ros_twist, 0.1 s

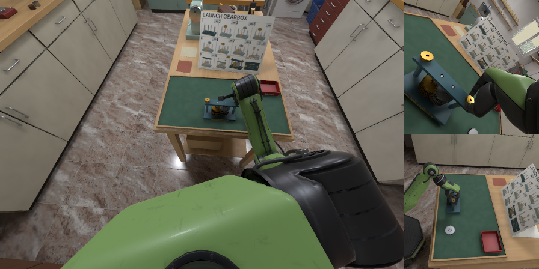R 485 -305 127, -4 -22 -97, 96 -28 2, 8, tips 16 31 124, 15 63 125, 7 45 65, -10 42 58. Base. Camera 110 -18 639, 43 -13 -89, -29 -96 0

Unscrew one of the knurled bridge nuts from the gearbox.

twist: {linear: {x: -0.006, y: 0.000, z: -0.006}, angular: {x: -1.03, y: 0.28, z: 1.67}}
gripper: {position: 0.000}
thumb: {thumb_x: 0.009, thumb_y: 0.028, thumb_z: -0.008}
index: {index_x: 0.002, index_y: -0.025, index_z: -0.001}
middle: {middle_x: 0.000, middle_y: 0.000, middle_z: 0.000}
ring: {ring_x: 0.000, ring_y: 0.000, ring_z: 0.000}
cmd_vel: {linear: {x: 0.000, y: 0.000}, angular: {z: 0.00}}
